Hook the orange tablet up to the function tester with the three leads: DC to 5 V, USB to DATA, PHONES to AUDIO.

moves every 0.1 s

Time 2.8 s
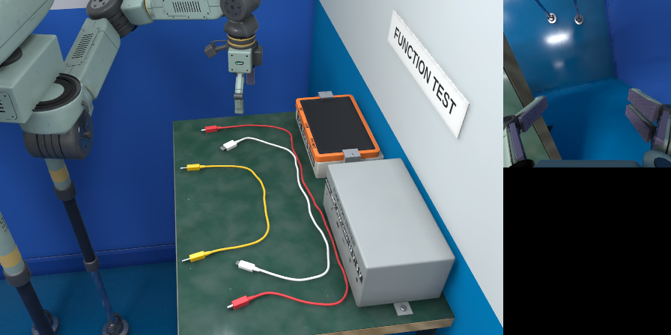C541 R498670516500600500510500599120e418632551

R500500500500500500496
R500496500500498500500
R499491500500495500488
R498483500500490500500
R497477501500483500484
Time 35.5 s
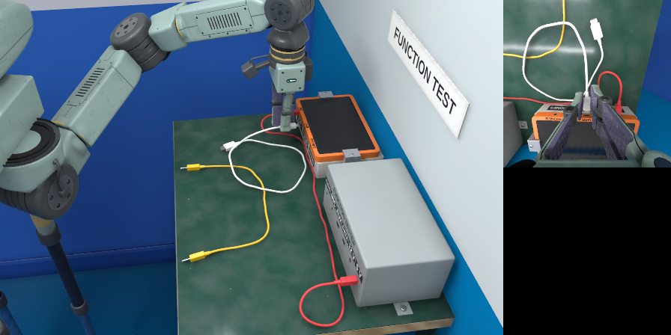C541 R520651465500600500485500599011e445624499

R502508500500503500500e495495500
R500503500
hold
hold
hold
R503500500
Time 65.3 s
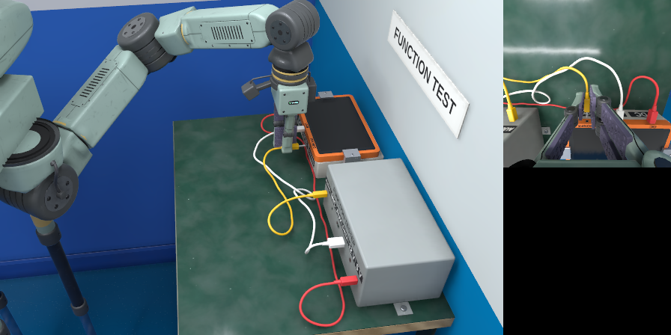C541 R521652449500600500486500599009e449623495

hold
hold
hold
R503500500
R506500500
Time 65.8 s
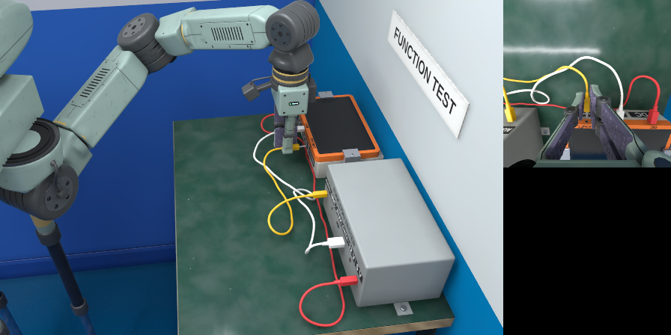C541 R521653450500600500486500599009e449623495

R508500500
R508500501
R508500501
R508500501
R509500501500500499500
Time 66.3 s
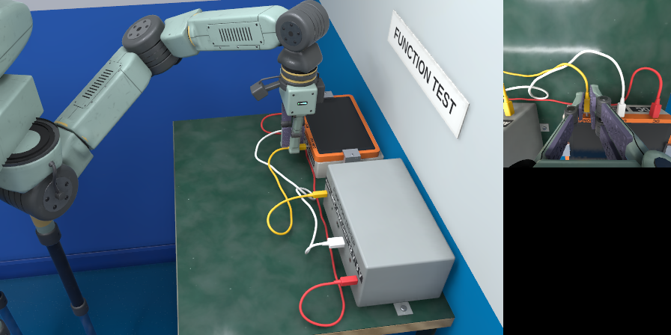C541 R524653450499600500486500599009e452623494

R512500501500500498500
R513501501500500496500
R514501501
R514501501500500495500
R513501501
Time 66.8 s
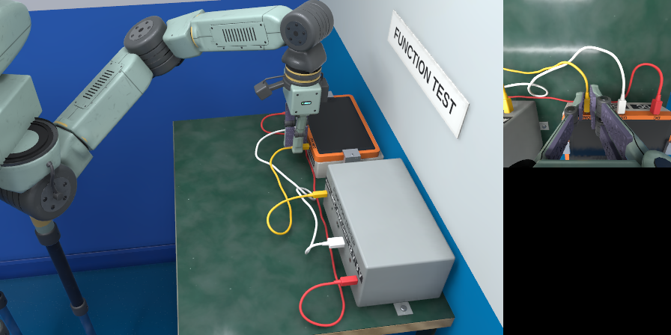C541 R526653450498600500486500599009e454623492

R507501501500500497500
R502500500500500498500
R500500500
R501500500500500499500
hold
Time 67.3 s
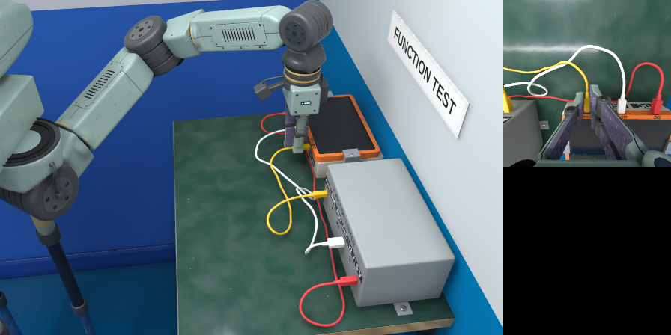C541 R526653450499600500486500599009e453623493

hold
R504500500500500499500
R506500500500500498500
R509500501500500497500
R512501501500500496500
R514501501
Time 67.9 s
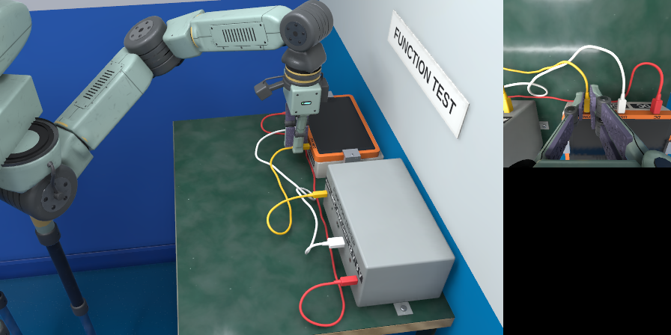C541 R526653450499600500486500599009e454623493

R516501501500499495500
R517501502
hold
R511501501
R507500500500500497500
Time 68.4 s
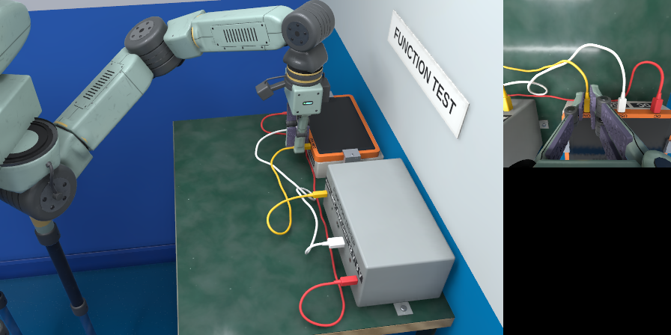C541 R527653450499600500486500599009e454623492

R503500500500500498500
R501500500500500499500
R500500500
hold
hold
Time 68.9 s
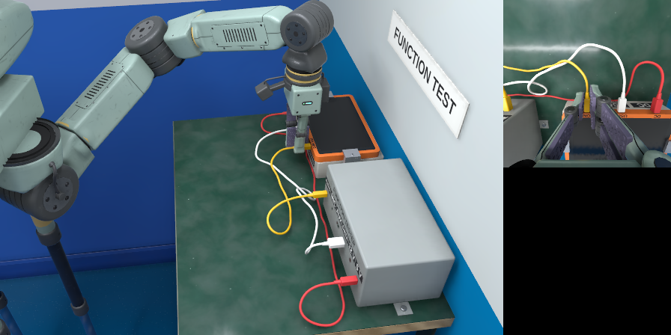C541 R527653450500600500486500599009e454623493

R501500500500500500511
hold
hold
hold
hold
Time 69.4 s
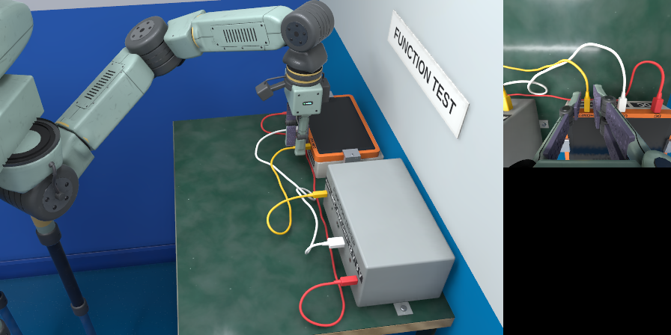C541 R527653450500600500486500599020e454623493

hold
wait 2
R499497500
R497494499500500500504
R493490499
R487486498500500500509
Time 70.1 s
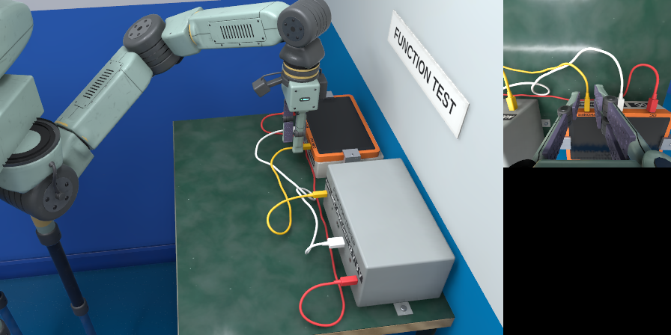C541 R525650450500600500486500599025e453622493

R478482497
R470479496500500500509
R465479496
R461481495500500500506
R463484495e476491508
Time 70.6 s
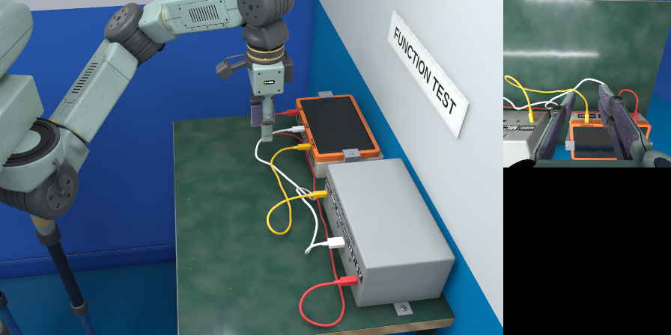C541 R508640448501600500486500599039e443618496

R469487496e480492505
R478491497
R486495498
hold
R498499500
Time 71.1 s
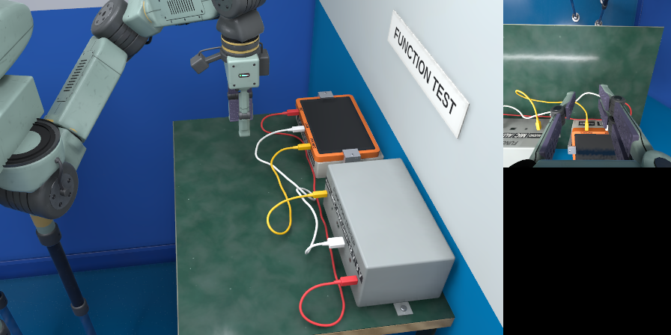C541 R499637447500600500486500599039e437615498

hold
hold
hold
hold
hold
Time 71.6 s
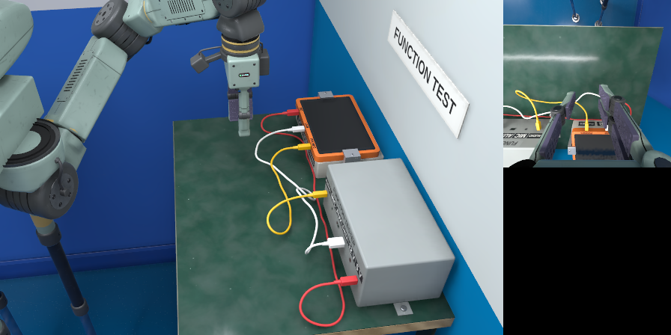C541 R499636447500600500486500599039e437615498

hold
hold
hold
hold
hold
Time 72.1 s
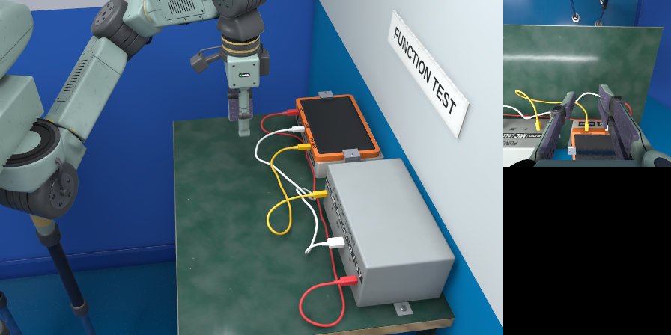C541 R499636447500600500486500599039e437615498

done
